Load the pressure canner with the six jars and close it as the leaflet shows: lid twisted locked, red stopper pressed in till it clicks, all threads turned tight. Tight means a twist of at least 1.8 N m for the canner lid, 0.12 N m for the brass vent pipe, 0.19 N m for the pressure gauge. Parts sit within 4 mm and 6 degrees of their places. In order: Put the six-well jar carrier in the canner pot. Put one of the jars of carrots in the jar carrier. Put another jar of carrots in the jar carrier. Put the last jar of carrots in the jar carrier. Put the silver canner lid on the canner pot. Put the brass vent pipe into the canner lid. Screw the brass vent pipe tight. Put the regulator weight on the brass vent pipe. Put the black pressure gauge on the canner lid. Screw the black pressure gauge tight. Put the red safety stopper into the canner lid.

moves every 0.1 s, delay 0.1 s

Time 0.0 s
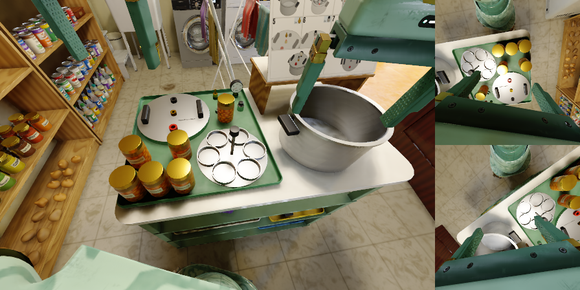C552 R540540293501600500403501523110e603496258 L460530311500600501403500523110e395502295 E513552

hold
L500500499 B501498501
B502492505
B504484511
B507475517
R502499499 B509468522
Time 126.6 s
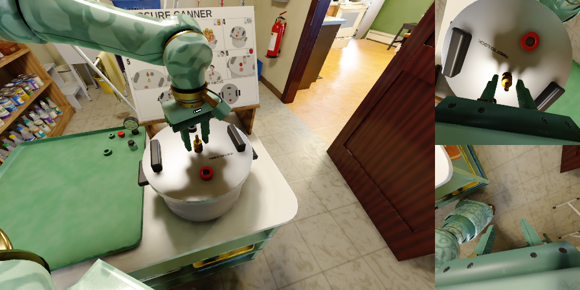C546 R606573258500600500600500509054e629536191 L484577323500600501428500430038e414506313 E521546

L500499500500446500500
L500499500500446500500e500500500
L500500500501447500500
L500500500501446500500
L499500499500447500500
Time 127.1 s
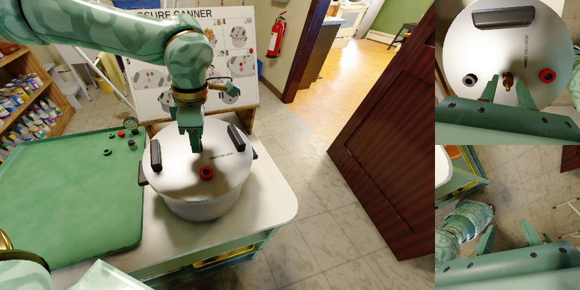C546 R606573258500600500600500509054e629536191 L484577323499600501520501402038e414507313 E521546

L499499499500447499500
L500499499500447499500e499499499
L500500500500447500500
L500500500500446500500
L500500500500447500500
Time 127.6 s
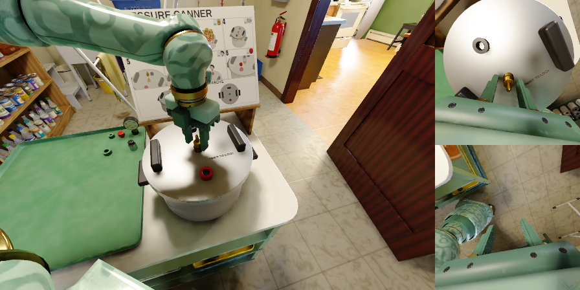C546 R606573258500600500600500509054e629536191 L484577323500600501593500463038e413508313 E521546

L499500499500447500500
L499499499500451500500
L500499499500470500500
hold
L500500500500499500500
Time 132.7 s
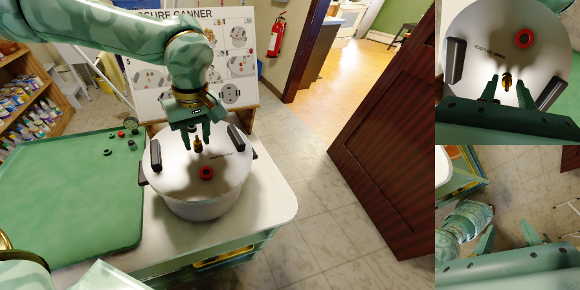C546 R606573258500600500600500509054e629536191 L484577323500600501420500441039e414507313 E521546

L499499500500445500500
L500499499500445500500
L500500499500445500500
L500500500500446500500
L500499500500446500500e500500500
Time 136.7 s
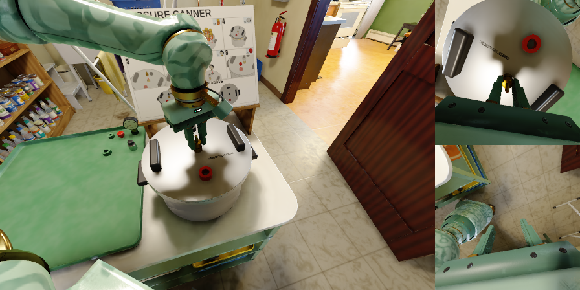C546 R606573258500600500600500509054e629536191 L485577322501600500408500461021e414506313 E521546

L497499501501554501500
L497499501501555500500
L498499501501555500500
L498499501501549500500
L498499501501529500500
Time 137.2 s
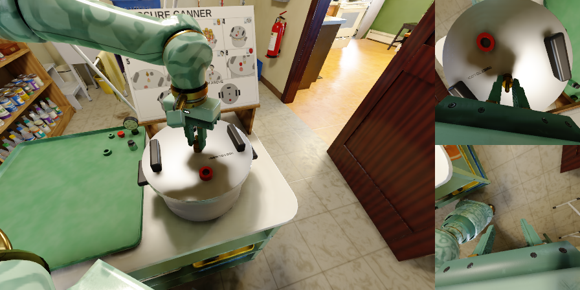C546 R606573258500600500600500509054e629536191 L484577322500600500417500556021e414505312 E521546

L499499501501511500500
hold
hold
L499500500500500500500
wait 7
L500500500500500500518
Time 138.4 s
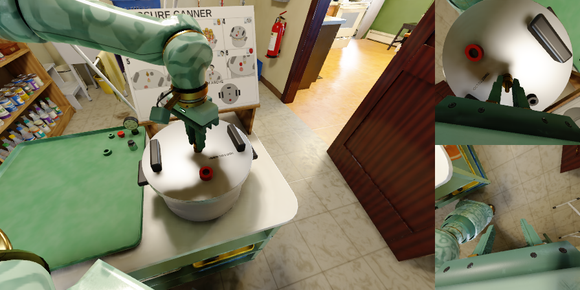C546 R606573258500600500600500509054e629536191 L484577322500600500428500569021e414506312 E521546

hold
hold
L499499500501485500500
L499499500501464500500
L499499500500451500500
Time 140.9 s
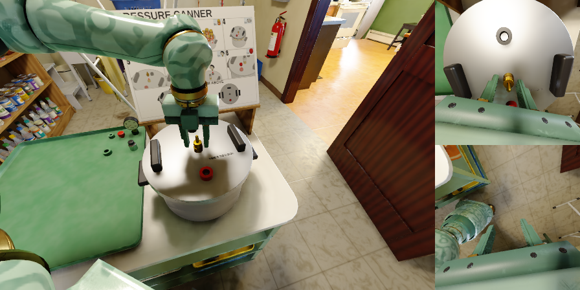C546 R606573258500600500600500509054e629536191 L484577323500600500599500516039e413510314 E521546

L500500500500483500500
hold
hold
L500499499500501500462
hold
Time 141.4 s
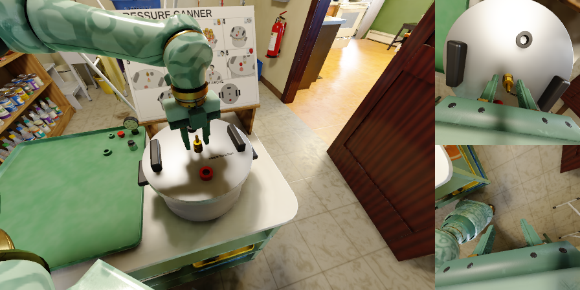C546 R606573258500600500600500509054e629536191 L484577323500600500592500539039e413510314 E521546

hold
hold
hold
L498500499500515500500
L498500499500536500500
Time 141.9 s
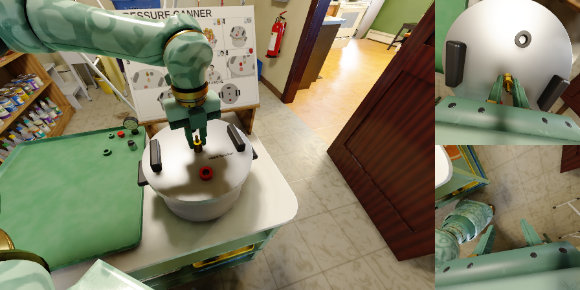C546 R606573258500600500600500509054e629536190 L484577323500600501595499531021e413510314 E521546

L498500499500549501500
L498499499500552501500
L498499499500553500500
L498499499500553500500e501493497
L498499499500553501500
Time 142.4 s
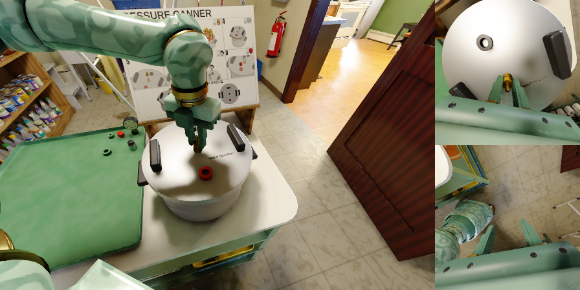C546 R606573258500600500600500509054e629536190 L485577323500600500581500442021e413509314 E521546

L497499499500553501500
L497499499500553500500
L497499499500554500500
L497499499501553501500
L497499500501553501500
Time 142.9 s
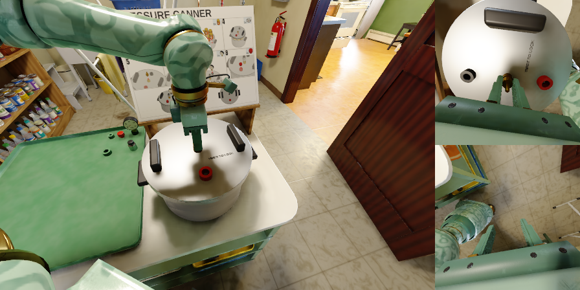C546 R606573258500600500600500509054e629536190 L485577322500600501497501400021e413508313 E521546

L497499500500553501500
L497499500500553501500e500495498
L497499500500553500500
L497499500501553501500
L497499501501553501500
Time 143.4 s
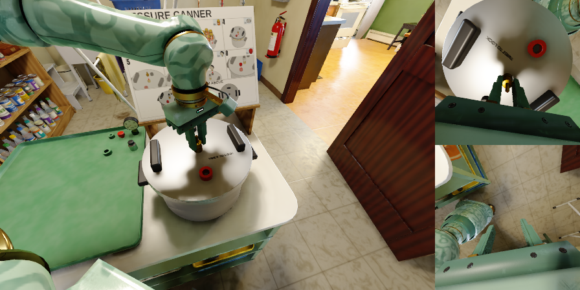C546 R606574258500600500600500509054e629536191 L485577322500600501416500446021e414507313 E521546

L497499501500553500500
L498499501500547500500
L498499501501540501500e501495498
L498499501501533500500
L498499501501527500500
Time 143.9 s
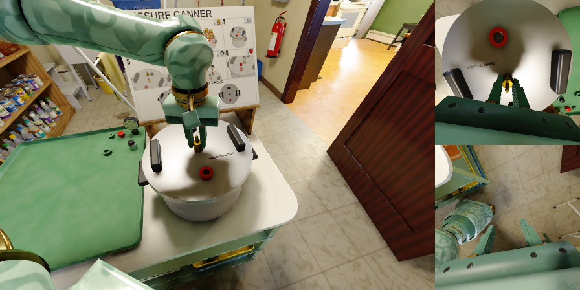C546 R606573258500600500600500509054e629536191 L485577322500600500403500522021e414506313 E521546

L498499501501523500500
L498499501500520500500
L498499500500515501500
L498499500500509501500
L498499500501506500500
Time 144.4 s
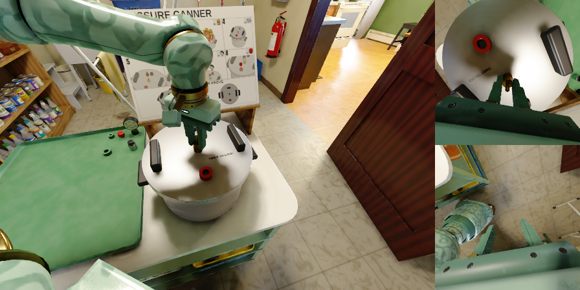C546 R606573258500600500600500509054e629536191 L484577322500600500413500550021e414506313 E521546

L498499500501505500500
L498499500500504501500
L498499500500504501500
hold
L498499500500502500500
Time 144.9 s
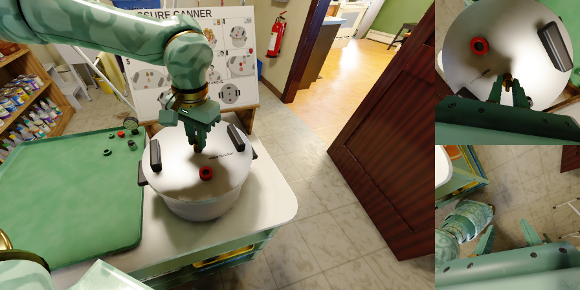C546 R606573258500600500600500509054e629536191 L485577323500600501416500555021e414506313 E521546

hold
hold
L499500500500500500500
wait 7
L500500500500500500518
hold
hold
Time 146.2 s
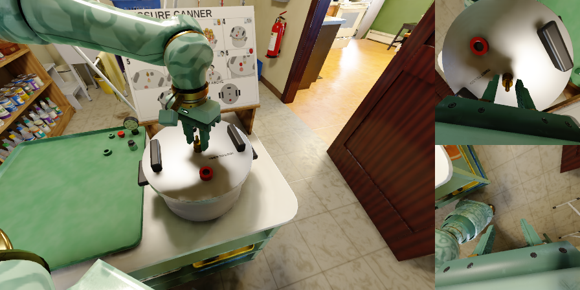C546 R606573258500600500600500509054e629536191 L485577323500600501416500555039e414506313 E521546

hold
L499498499
L499486499
L499472499500499500500
L500462499500487500500
L500458499500473500500
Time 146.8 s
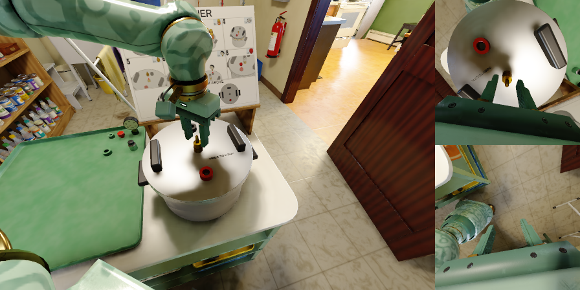C546 R606573258500600500600500509054e629536190 L484570323500600501415500553039e413502310 E521546

L497462500500463501500
L492468502500457501500
L482479507500455500500e487492488
L472490511500454500500e478503491
L466498513499455500500e473514495
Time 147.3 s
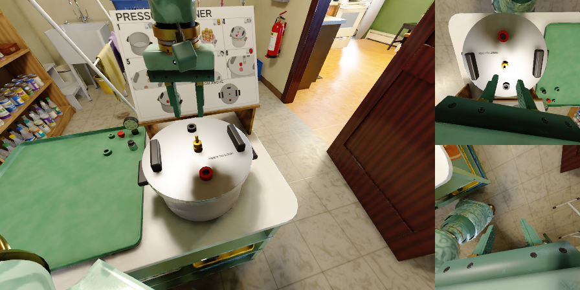C546 R606573258500600500600500509054e629536191 L479553325500600501402500481039e407498305 E521546

L463501515500455500500e472516494
L463501515500455500500e473520495
L463501514500455501500e474520494
L462502515500455501500
L462502516500455501500e478518492
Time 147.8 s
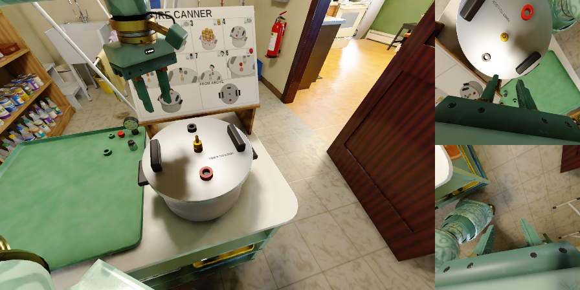C546 R606573258500600500600500509054e629536190 L460554333500600500449500414039e393508301 E521546

L462501515500454501500e480518492
L463501515500454501500
L463502515500455501500
L462502515500454501500e485518493
L462501515500455501500e487516493
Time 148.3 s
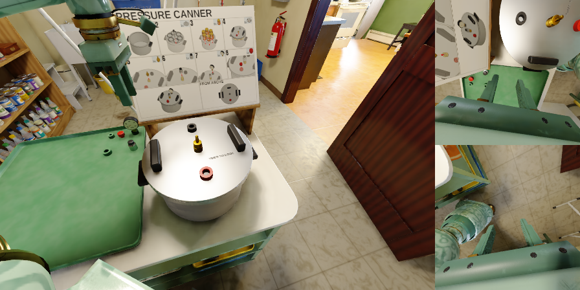C546 R606573258500600500600500509054e629536190 L440554341500600500531500405039e383517296 E521546

L462501516500454501500
L463502516500455501500
L464503516500454501500
L470507518500455501500
L478513521500455501500
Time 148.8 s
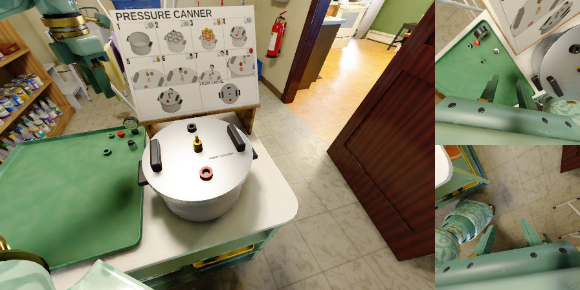C546 R606573258500600500600500509054e629536190 L420555349501600500592499461039e379522294 E521546

L487521522500454501500
L495528520500455501500
L498534514500455501500
L499538506500455501500
L500540502501454501500
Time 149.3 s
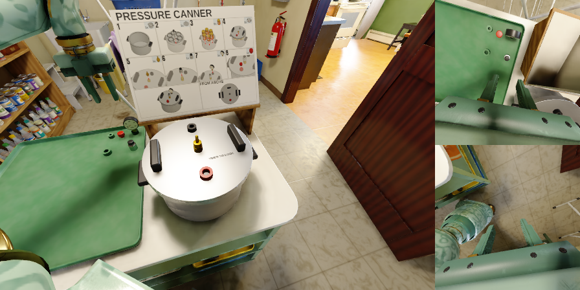C546 R606573258500600500600500509054e629536190 L416569359500600499590500543039e380529297 E521546

L500540500501454501500e496513498
L500539500500455500500
L500539500500455500500
L500540500500454500500
L500539500500455500500
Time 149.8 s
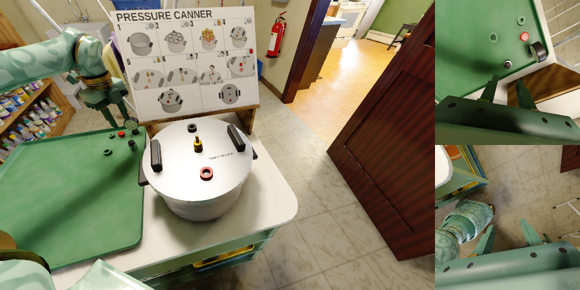C546 R606574258500600500600500509054e629536191 L416591359500600500528500596039e379536297 E521546

L499534499500460500500
L499526499501468500500
L500516499501480500500
L500505500500493500500
L500500500
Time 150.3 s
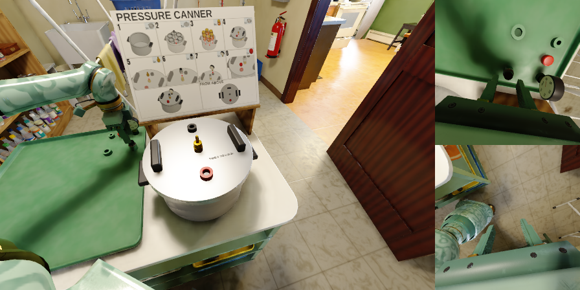C546 R606573258500600500600500509054e629536191 L416606359500600500472500596039e379540297 E521546

hold
L500500499500500500508
L500505500
L499512501
L499516501500501500500
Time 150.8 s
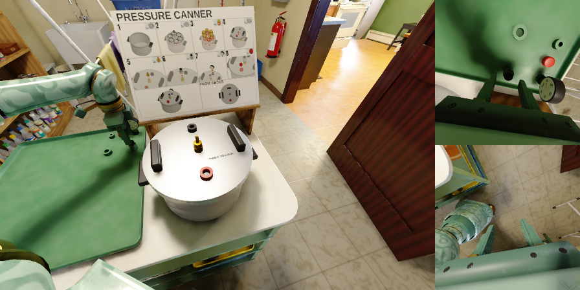C546 R606574258500600500600500509054e629536191 L416607359500600500472500596047e379541298 E521546

L498517500
L499515500
L499514500
L499509500
hold
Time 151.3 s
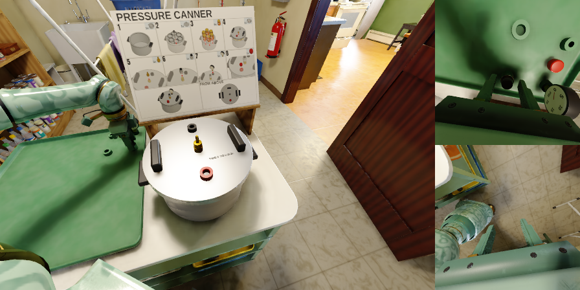C546 R606574258500600500600500509054e629536191 L415616360500600500473500596047e380543298 E521546

hold
hold
hold
L500500500500500500460
L500500500500500500460
L500500500500500500465
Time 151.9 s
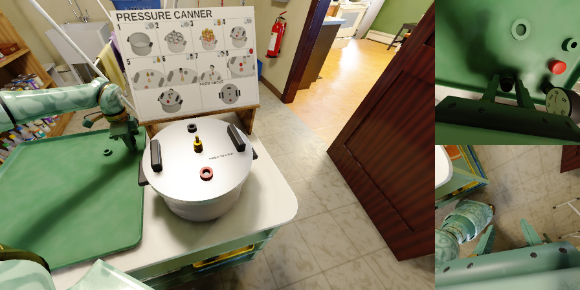C546 R606574258500600500600500509054e629536191 L415616360500600500473500596027e380543299 E521546

hold
L500494499
L500482499
L500468500501501500500e497489497
L500458499500504500500
L500451499500506500500
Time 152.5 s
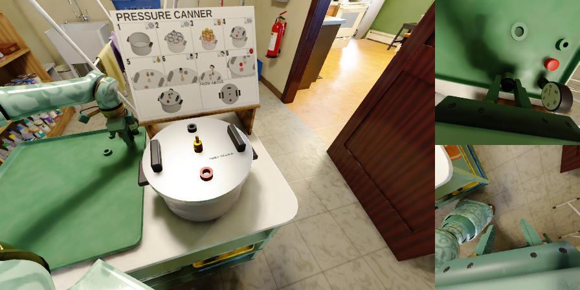C546 R606573258500600500600500509054e629536191 L415607360500600501474499597027e379539297 E521546

L500447499500508500500
L500445499500508500500
L500445499499508500500
L500445496499509500500
L499447489500509500500
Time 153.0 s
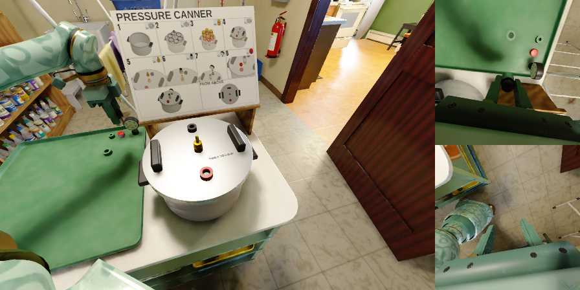C546 R606573258500600500600500509054e629536191 L415579359500600500488500599027e379532296 E521546

L498454478500509500500
L497467463500509500500
L503479455499510500500
L519488458499510500500
L536493468499509500500e502494500
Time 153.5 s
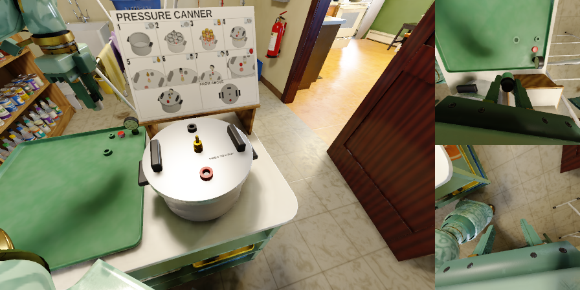C546 R606573258500600500600500509054e630536191 L416560343500600501505498600027e374532289 E521546

L548496478499509501500
L553497484499509500500
L554498486499508499500
L555498487500508499500
L555498487500508500500
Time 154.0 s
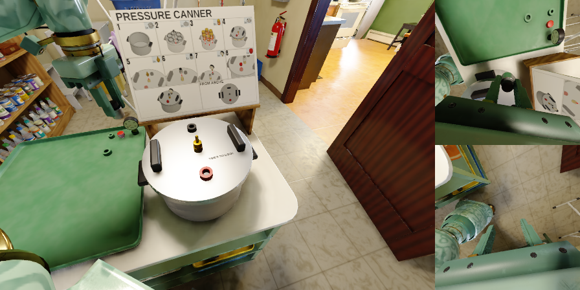C546 R606573258500600500600500509054e629536191 L441559333500600501520500598027e383524299 E521546

L554499487500508499500
L555499486500508499500e535486525
L553498487500508499500
L554498487500508499500
L549499488499508499500
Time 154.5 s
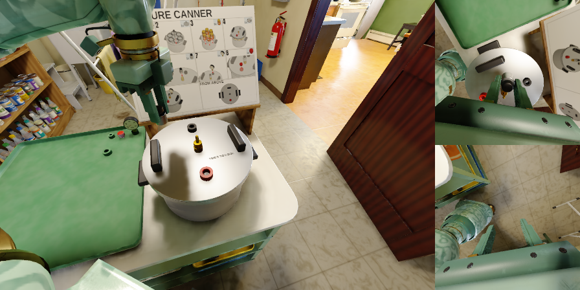C546 R606573258500600500600500509054e629536191 L470558326500600501535499594027e402517312 E521546

L539499491499506499500
L526499494500504499500
L513499496
hold
hold
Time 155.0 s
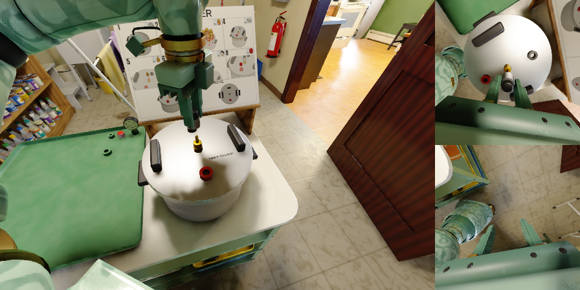C546 R606573258500600500600500509054e629536191 L485558322500600501542499591027e413516317 E521546

hold
hold
L501507499
L501515499
L500516500
L500512500
